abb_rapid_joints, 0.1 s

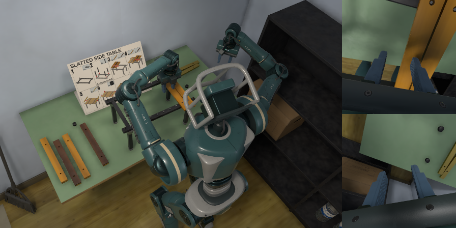R joints 83 71 -59 99 -89 114 -98, 422 -407 273, 1 0 -100, 82 58 0, 42. L joints 114 1 -105 78 -63 82 69, 441 -63 238, -2 0 -100, -4 -100 0, 42. Torso joints 366. Base. Camera -361 558 1416, 45 -37 -81, -55 -83 7
T_ROB_R: MoveAbsJ [82.9,70.6,-58.9,98.7,-89.1,114.1,-97.6], vmax, fine, tool0;
T_ROB_R: g_MoveTo 42.4;
T_ROB_L: MoveAbsJ [113.6,1.0,-105.0,78.1,-62.6,82.0,69.4], vmax, fine, tool0;
T_ROB_L: g_MoveTo 41.9;
Set_torso [366.4];
Set_base [0.0,0.0,0.0];

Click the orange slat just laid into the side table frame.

T_ROB_R: MoveAbsJ [82.8,70.6,-59.0,98.7,-89.2,114.1,-97.6], vmax, fine, tool0;
T_ROB_L: MoveAbsJ [113.7,1.3,-106.6,79.9,-62.1,80.2,69.8], vmax, fine, tool0;
